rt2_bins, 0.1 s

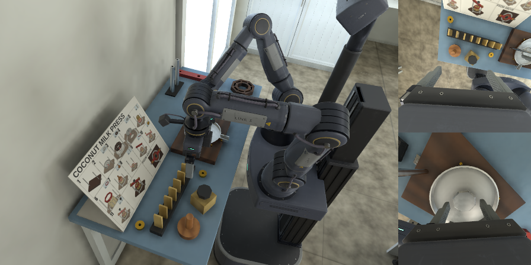R 404 -79 64, 0 0 -100, 60 -80 0, 72. L 379 321 330, 0 0 -100, 0 -100 0, 110. Base. Camera 303 865 1005, 9 -69 -72, -98 -19 7

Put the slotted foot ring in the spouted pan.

0 120 125 131 128 128 128 87 128 128 128 128 128 128 0 128 128 128
